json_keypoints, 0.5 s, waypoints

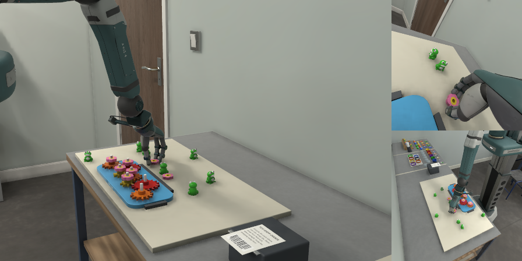R 531 359 31, 0 0 -100, 81 59 0, 29, tips 15 25 125, 23 68 125, 7 69 126. Base. Camera 212 -945 503, 32 91 -27, 94 -34 0
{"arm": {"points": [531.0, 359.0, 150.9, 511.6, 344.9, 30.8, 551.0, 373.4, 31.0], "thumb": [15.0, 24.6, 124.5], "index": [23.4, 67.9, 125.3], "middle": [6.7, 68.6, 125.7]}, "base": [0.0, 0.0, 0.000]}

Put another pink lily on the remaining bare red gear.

{"arm": {"points": [511.1, 302.4, 200.9, 497.1, 292.5, 80.9, 525.1, 312.9, 80.9], "thumb": [15.3, 33.1, 122.9], "index": [23.7, 64.5, 125.3], "middle": [6.6, 64.5, 124.5]}}
